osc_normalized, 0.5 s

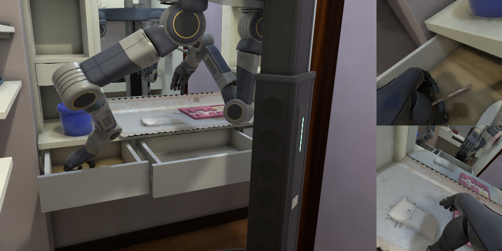R 410 -179 915, 13 18 -98, 85 -53 1, 96, tips 15 -12 123, 21 106 124, 4 106 125, -13 107 122, -28 104 102. L 510 251 648, 18 -17 -97, -73 -68 -2, 9, tips 17 -30 107, 18 -65 108, 7 -43 74, -10 -40 66, -21 -39 60. Base. Camera -450 893 1143, 58 -77 -27, -80 -60 0

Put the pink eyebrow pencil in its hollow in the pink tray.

[0.000, 0.000, 0.000, 0.000, 0.000, 0.000, -1.00, 0.000, 0.000, 0.000, 0.000, 0.000, 0.000, 0.000, 0.000, 0.000, 0.000, 0.000, 0.000, 0.000, 0.000, 0.000, 0.023, -0.012, -0.008, -0.001, 0.002, -0.014, 0.80, 0.000, 0.000, 0.000, 0.000, 0.000, 0.000, 0.000, 0.000, 0.000, 0.000, 0.000, 0.000, 0.000, 0.000, 0.000, 0.000, 0.000, 0.000]
